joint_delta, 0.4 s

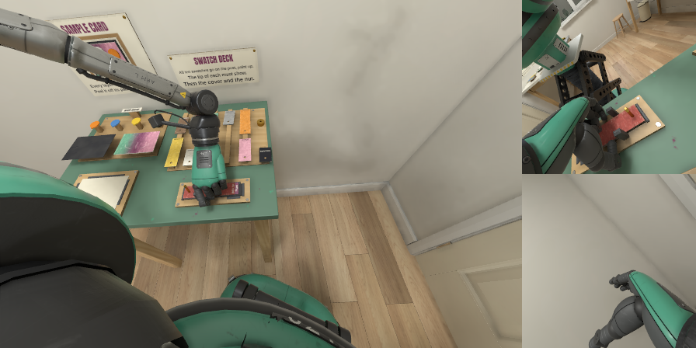R joints 52 40 -12 141 27 -73 118, 502 -129 1256, 63 78 -4, 78 -62 11, 96, tips 15 -12 123, 21 106 124, 4 106 125, -13 107 122, -28 104 102. L joints -39 128 17 115 -44 69 50, 310 277 811, -2 5 -100, 90 43 1, 24, tips 16 -20 107, 16 -74 108, 6 -43 71, -10 -41 61, -22 -39 56. Torso joints 208. Base. Head 23 47. Camera 144 31 1245, 50 26 -82, 38 -92 -6

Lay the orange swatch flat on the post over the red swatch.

R504500500500502497500500i500500500r500500500 L546482498517501535516501t500500500i500501500m500500502r500500502l500501502 T499 B500500500
